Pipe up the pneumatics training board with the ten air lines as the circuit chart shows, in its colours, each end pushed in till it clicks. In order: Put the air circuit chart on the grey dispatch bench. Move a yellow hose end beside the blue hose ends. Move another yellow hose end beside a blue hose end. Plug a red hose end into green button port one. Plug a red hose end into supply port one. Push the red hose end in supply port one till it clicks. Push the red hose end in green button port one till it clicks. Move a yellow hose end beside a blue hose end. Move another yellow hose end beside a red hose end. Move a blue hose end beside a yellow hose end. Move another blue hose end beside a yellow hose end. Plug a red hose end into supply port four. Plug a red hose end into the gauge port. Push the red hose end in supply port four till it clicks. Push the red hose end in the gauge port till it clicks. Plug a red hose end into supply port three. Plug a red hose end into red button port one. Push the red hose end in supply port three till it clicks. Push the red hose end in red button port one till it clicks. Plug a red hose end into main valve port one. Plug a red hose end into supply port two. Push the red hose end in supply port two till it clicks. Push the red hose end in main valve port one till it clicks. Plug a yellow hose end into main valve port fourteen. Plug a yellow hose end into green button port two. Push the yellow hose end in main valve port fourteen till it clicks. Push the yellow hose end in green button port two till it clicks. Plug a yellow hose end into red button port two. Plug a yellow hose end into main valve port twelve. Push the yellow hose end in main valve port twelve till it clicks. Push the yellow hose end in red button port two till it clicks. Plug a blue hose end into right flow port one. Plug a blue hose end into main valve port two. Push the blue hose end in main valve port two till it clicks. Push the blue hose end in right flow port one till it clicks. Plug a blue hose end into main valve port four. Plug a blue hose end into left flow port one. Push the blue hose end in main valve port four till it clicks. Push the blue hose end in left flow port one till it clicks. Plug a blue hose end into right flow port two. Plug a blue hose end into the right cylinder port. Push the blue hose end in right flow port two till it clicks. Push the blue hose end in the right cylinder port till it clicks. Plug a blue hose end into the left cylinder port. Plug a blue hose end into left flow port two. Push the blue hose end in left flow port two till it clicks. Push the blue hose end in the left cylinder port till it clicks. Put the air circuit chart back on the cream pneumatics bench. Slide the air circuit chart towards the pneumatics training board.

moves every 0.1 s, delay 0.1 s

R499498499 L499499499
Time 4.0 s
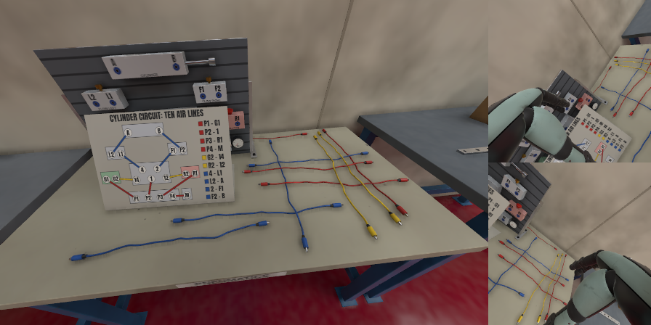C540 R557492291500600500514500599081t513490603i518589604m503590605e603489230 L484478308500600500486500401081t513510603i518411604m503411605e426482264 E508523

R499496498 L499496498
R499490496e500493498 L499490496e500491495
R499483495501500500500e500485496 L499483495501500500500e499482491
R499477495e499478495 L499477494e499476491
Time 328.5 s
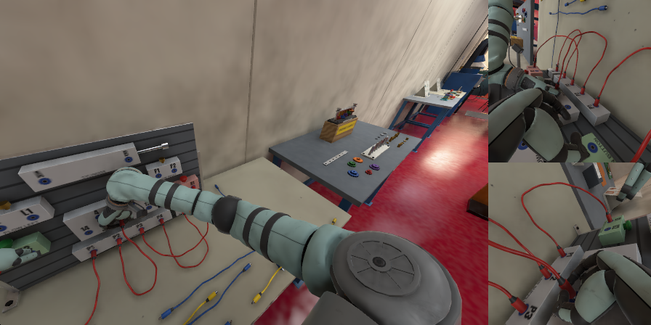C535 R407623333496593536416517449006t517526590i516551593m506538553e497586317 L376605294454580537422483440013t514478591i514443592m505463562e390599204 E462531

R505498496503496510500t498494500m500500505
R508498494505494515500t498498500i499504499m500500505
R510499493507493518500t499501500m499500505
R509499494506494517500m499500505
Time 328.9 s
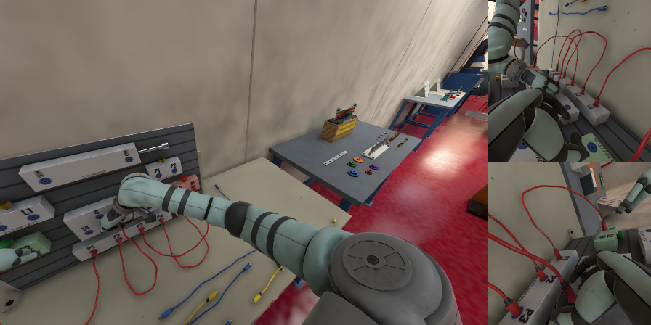C535 R408623331475587542418503443012t515522590i515556592m506537558e508596318 L376605294454580537422483440013t514478591i514443592m505463562e390599204 E462531

R506499496505496513500
R503499497503498507500m500500502
hold
hold
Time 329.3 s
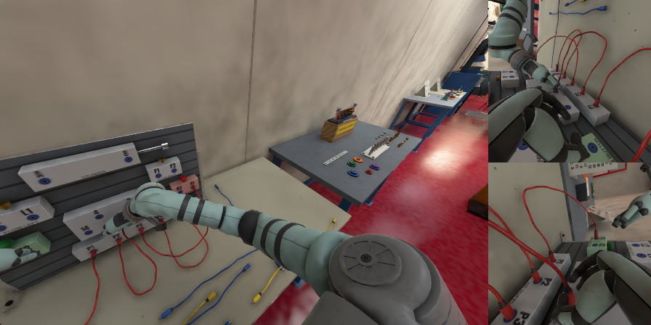C535 R409623330463581545420496440011t515523590i514556591m505537562e513601318 L376605294454580537422483440013t514478591i514443592m505463562e390599204 E462531

hold
Rt500502500i500497500
R501498498499499499500t500504500i501495500
Rt500504500
R500498499t500503500i501495500
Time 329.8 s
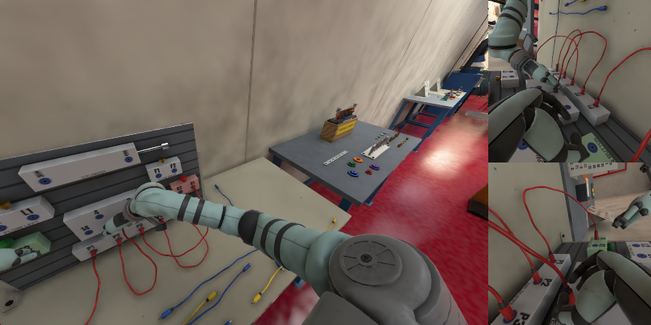C535 R409623329463582544420497439009t515524590i515554592m505537562e513601318 L376605294454580537422483440013t514478591i514443592m505463562e390599204 E462531

R500498500t500502500i500495500
R500498501t500502500i500495500
R500498501i500495500
R500498501t500498500i501495500
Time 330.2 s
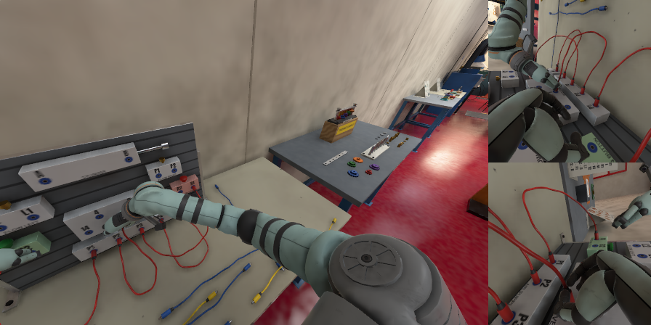C535 R408622330463582544421497439002t515528591i515548592m505537562e512600318 L376605294454580537422483440013t514478591i514443592m505463562e390599204 E462531

R500498502t499501499i500498499
R500497503t500505497i501496497m500500498
R500497503t500509496i501495496m500500497
R500497503
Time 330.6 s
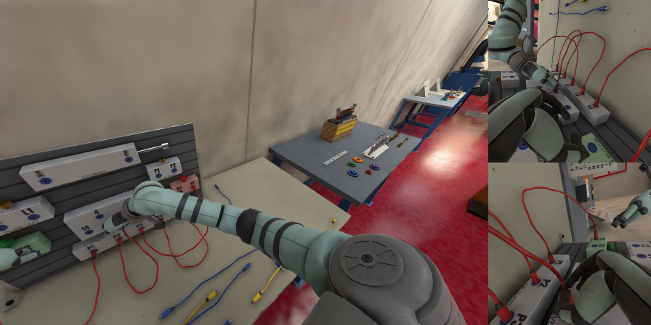C535 R408622330463582544421497439002t516527590i516546591m505537561e512600319 L376605294454580537422483440013t514478591i514443592m505463562e389599204 E462531

Rt499508497i501494498m500500497
hold
Rm500500497
hold
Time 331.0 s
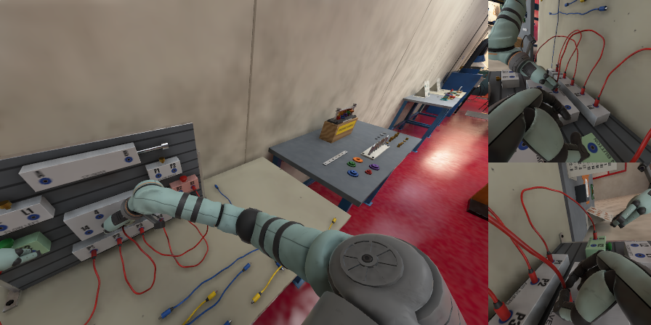C535 R408621330463582544421497439001t516528590i516545591m505537558e511600319 L376605294454580537422483440013t514478591i514443592m505463562e389599204 E462531

hold
R500500503m500500498
R499500504
R498500506
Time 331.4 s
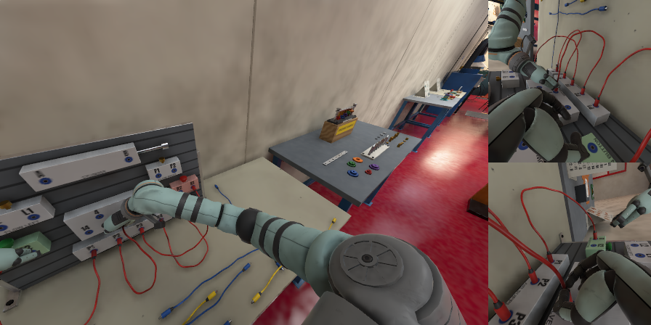C535 R408622330463582543421497439001t517527590i517545591m505537555e511600319 L376605294454580537422483440013t514478591i514443592m505463562e389599205 E462531

R498499508m500501498
R497499509
R496500511
R497501508
